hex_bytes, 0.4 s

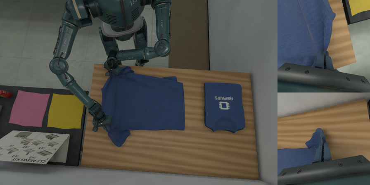R -215 1124 0, 23 81 -55, -97 16 -17, 3. L -203 1129 377, -19 95 -26, -84 -2 54, 4. Base. Camera 2018, -1 98 22, 100 1 0

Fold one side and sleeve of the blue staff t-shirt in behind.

79E83D8897C07E47E2FFF7C88048B18167D87F5FFF800800800
